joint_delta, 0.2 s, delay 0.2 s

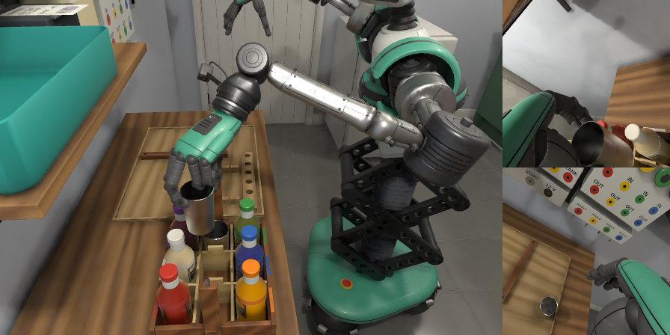R joints 126 25 -76 100 -99 100 -107, 484 -3 371, 0 0 -100, 100 0 0, 96, tips 15 -12 123, 21 106 124, 4 106 125, -13 107 122, -28 104 102. L joints 82 93 -52 101 55 -89 53, 463 600 271, 1 15 -99, -60 -79 -13, 48, tips 15 -15 124, 24 -79 125, 6 -79 125, -10 -42 56, -22 -41 51. Torso joints 192. Base. Camera 299 1026 641, 14 -80 -58, -99 -17 0

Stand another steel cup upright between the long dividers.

R502500501499501501499500 L451585424472522638525485t501483497i499509499m500508498r500501500l501500501 T499 B500500500
